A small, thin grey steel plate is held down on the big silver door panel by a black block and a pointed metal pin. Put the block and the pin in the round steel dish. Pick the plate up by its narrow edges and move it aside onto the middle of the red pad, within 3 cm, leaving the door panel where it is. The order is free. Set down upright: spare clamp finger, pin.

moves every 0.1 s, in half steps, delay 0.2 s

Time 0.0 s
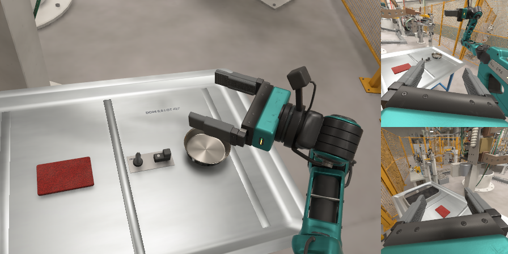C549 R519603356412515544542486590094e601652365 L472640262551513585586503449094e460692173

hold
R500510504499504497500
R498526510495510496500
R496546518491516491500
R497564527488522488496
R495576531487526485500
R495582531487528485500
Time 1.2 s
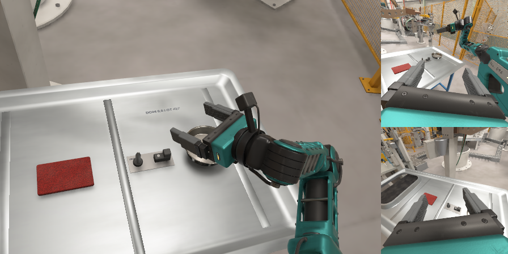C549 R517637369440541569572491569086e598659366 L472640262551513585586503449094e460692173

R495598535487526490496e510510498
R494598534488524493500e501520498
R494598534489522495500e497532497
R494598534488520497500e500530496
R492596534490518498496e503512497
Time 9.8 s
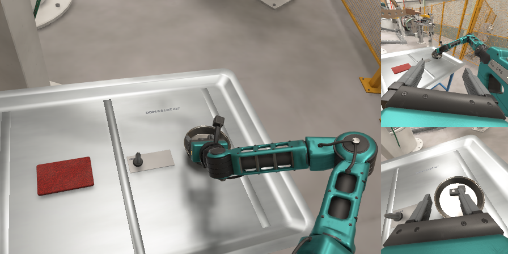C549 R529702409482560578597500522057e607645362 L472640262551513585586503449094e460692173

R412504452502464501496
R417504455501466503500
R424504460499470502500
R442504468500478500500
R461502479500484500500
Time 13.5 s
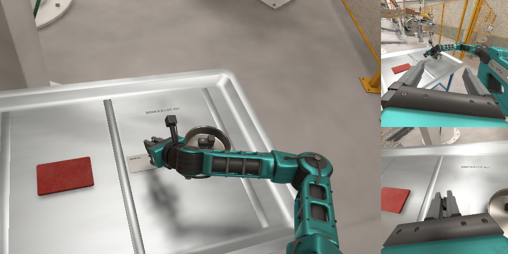C549 R503702406459560569586500551015e599664365 L472640262551513585586503449094e460692173

R602502521500536500500
R600502520500536500500
R597504519501536498500
R588504515501532498500
R568502510498524499500
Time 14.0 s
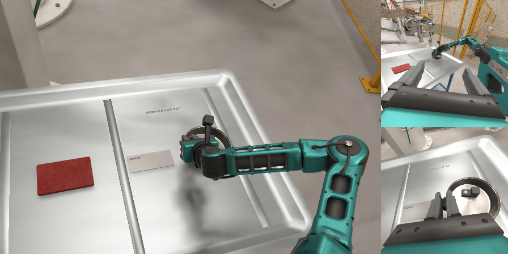C549 R530702412484559579598500520015e608643362 L472640262551513585586503449094e460692173

R547500508498518499500
R526500505500512500500
R514500504
R508500501500502500500
hold
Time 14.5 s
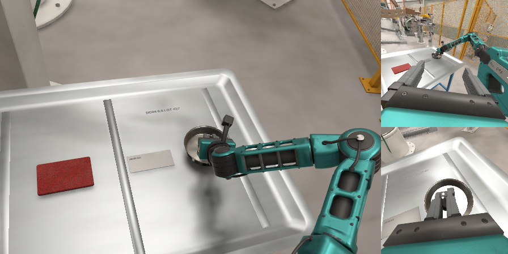C549 R542702414496560580600500505015e609636359 L472640262551513585586503449094e460692173

hold
hold
R498522499
R498544499
R500548500
R500540500
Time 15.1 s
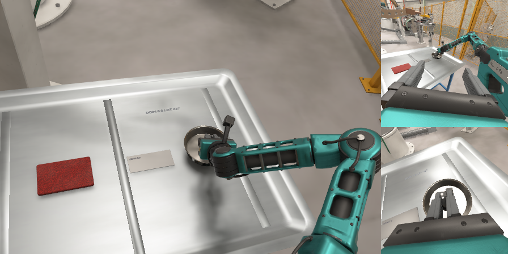C549 R542706413496560580600500505015e609639360 L472640261551513585586503449094e460692173

R500528500
R500516500
R501506498
hold
hold
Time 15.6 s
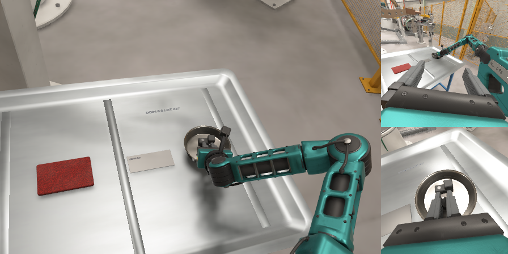C549 R542714414496560580600500505015e608644362 L472640262551513585586503449094e460692173

hold
R500500500500500500500
hold
hold
hold
R500500500500500500518
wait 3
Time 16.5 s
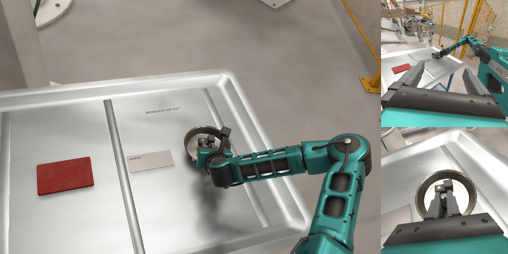C549 R542714414496560580600500505025e608644362 L472640262551513585586503449094e460692173

hold
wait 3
R500482489
R501460478498500499505
R497440468496496498500
R492436464491490496508
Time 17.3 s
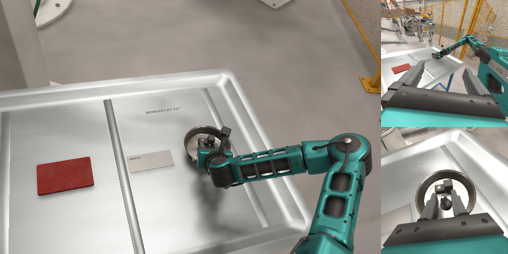C549 R542711412496560580600500505033e608640361 L472640262551513585586503449094e460692173

R485460474484484493500
R477490488478478490504
R473506497478474490500
R475510498478472490503
R473510497478472490500
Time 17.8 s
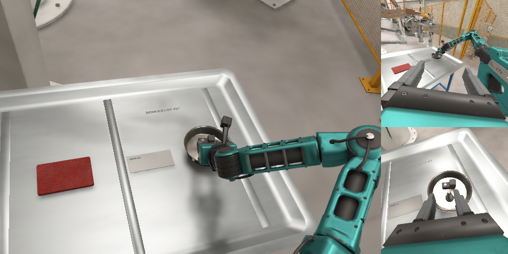C549 R538701405489571570598496519045e611631358 L472640262551513585586503449094e460692173

R471508496480472491504
R471508496482470492500
R471508496485468495503
R469508497486466496500
R469508497486466498504
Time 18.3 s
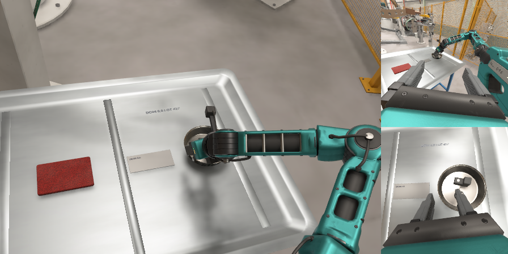C549 R531703404479584551588494547055e609633359 L472640262551513585586503449094e460692173

R467508496489464500500
R466506498493464501504
R466506498494464504500
R466506498495464507504
R466504498498466510500
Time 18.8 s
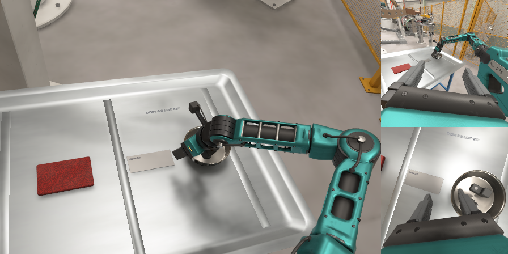C549 R521705403466588532568500573063e608641361 L472640261551513585586503449094e460692173

R466504498501466512504
R468504499502466514500
R468504499503466517503
R469502497507468518500
R469502497507470518504
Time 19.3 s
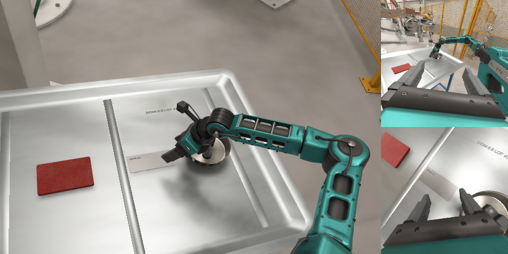C549 R512707403448584517540506592074e606648363 L472640262551513585586503449094e460692173

R471502500508472521500
R472502499507472523500
R475500498508474521500
R477500498509478519503
R483500499508484517500
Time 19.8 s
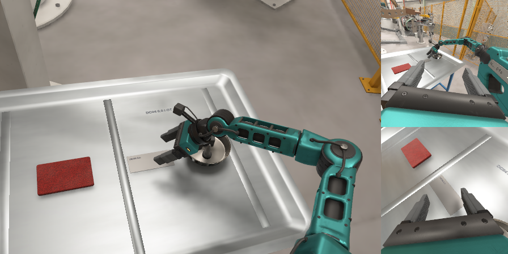C549 R504707402429571505512505599078e605653363 L472640262551513585586503449094e460692173

R487500499506488511500
R492500499502492505500
R496500498501496503500
R500500500501498503500
hold
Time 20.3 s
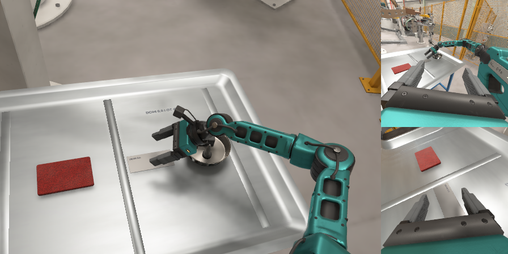C549 R500707402422562499499500600081e604656364 L472640262551513585586503449094e460692173

hold
hold
R489516500
R478532499
R472546499
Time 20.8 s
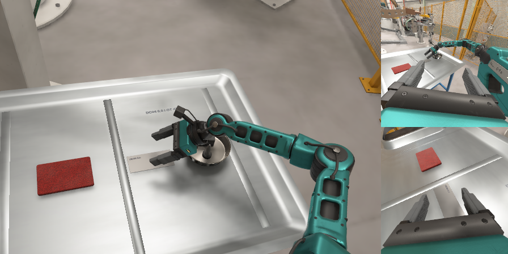C549 R499708402421561499499500600081e603658364 L472640261551513585586503449094e460692173

R474552499500498500500
R484544497
R494532499
R500520500
R500512500
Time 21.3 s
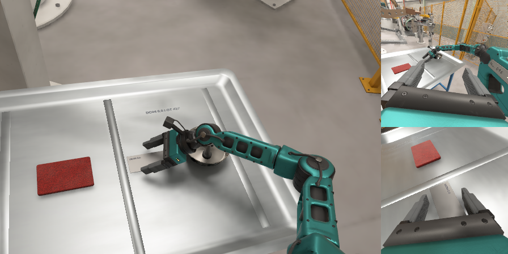C549 R494720402421561498498500600081e598669364 L472640262551513585586503449094e460692173

R500510500
hold
hold
R503510499501500498460
R503510499501500498460
R502510501501500498460
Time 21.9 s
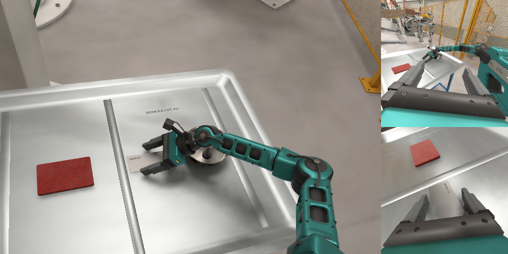C549 R494720402420561498498500600081e597670364 L472640261551513585586503449094e460692173

R502510501501500498460
R501510498500500496460
R501510498500500496490
R501510498501500498490
R501510498501500498490
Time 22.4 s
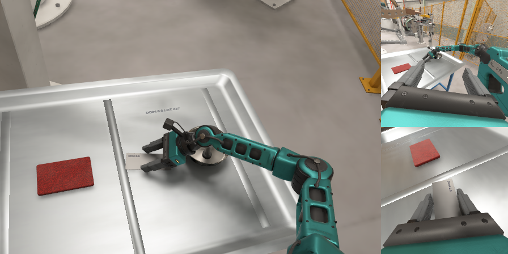C549 R494720402421561498498500600060e597670364 L472640261551513585586503449094e460692173

R501510498501500498490
hold
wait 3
R491490496
R479470493
R457450488500498500500
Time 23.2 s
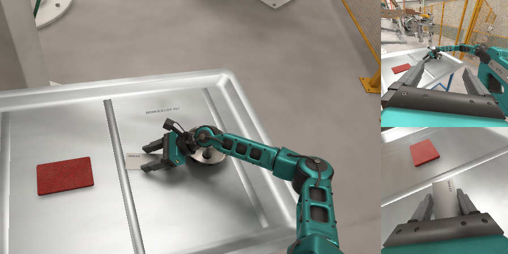C549 R493720401421562498498500600059e597669364 L472640262551513585586503449094e460692173

R441446480500496500500
R421468476500492500500
R407488472499490502500
R400500469499488502500
R401504467500488500500
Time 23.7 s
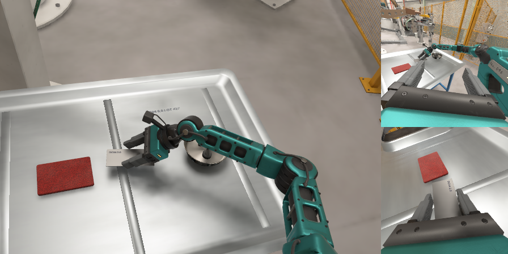C549 R475711396422562494492500600059e584675365 L472640262551513585586503449094e460692173

R401506467502488501500
R400504469502488501500
R406504471500490500500
R415504474500490500500
R437504479502492501500
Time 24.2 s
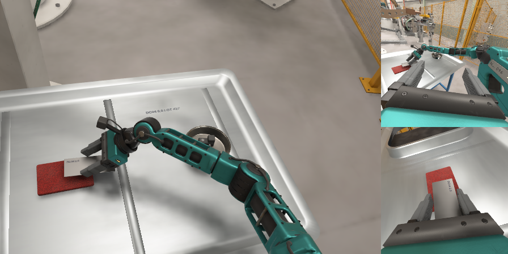C549 R447712387423562484480500598059e555680362 L472640262551513585586503449094e460691173

R458502486
R475500493499498502500
R486500496
R494498499
R498498499
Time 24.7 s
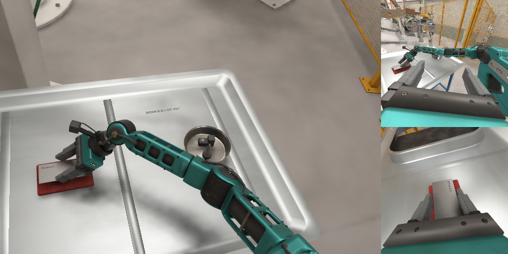C549 R436713383423561481476500597060e542679357 L472640262551513585586503449094e460692173

hold
hold
R502512501
R502524501
R500524500
R500518500
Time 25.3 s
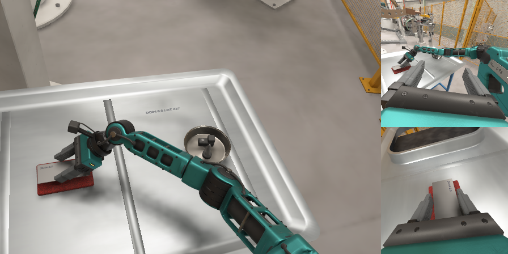C549 R436715383423561481476500597060e542680357 L472640262551513585586503449094e460692173

R500512500
R500508500
R500504500
hold
hold
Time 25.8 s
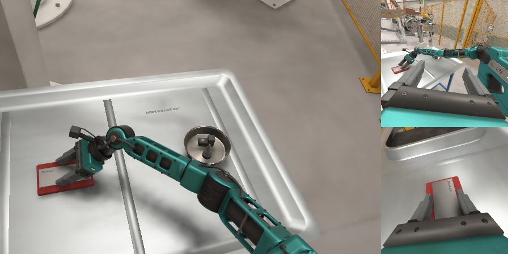C549 R436718383423561481476500597060e541680356 L472640261551513585586503449094e460692173

R501504498501500498513
hold
hold
R500504500
hold
hold
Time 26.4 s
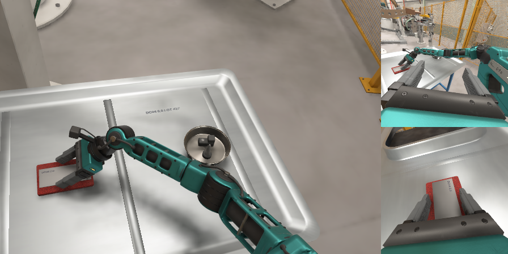C549 R436718383423561481476500597073e541680356 L472640261551513585586503449094e460692173

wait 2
R506486501500500500503
R514464502500502500510
R527440503500506500500
R540430503499514502505
R554432502500524504500
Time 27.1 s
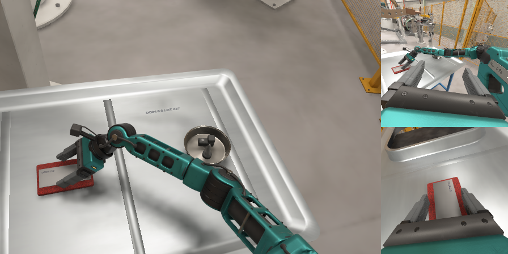C549 R438713383423561482477500597083e547679359 L472640262551513585586503449094e460692173

R560438498500528504504
R557444495498526504500
R548452495498524505500
R535466496498518504500
R523478497499512502500
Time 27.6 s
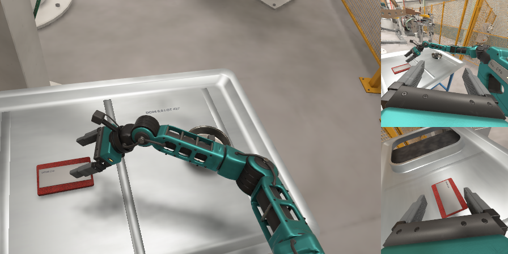C549 R453696383419559500500499600092e570673366 L472640261551513585586503449094e460692173

R513488499499508502500
R508492501
hold
R500498500500500500500
hold
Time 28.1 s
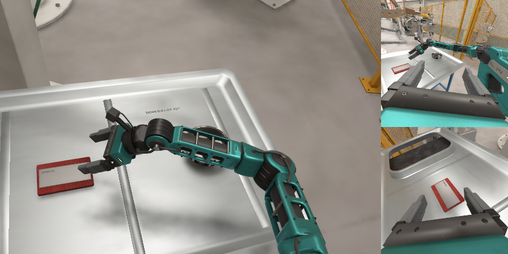C549 R458691383418557507509500600092e575671367 L472640262551513585586503449094e460692173

hold
hold
hold
hold
hold
